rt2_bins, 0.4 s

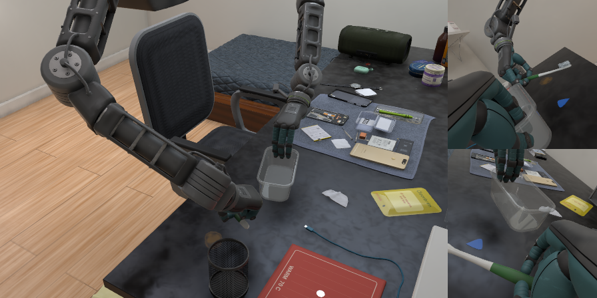R 418 -418 799, -23 17 -96, 58 82 1, 3, tips 18 34 106, 19 58 108, 6 45 64, -11 43 57. L 435 -176 837, 1 -36 -93, -1 93 -36, 0, tips 16 -39 124, 20 -54 125, 4 -51 125, -12 -50 122. Base. Camera 725 -1093 1467, -37 75 -54, 90 43 -2

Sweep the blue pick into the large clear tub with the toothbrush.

0 128 128 128 128 128 128 255 128 128 128 128 128 128 128 128 128 128 128 128 60 132 126 126 127 140 255 128 128 128 128 128 128 128 128 128 128 128 128 128 128 128
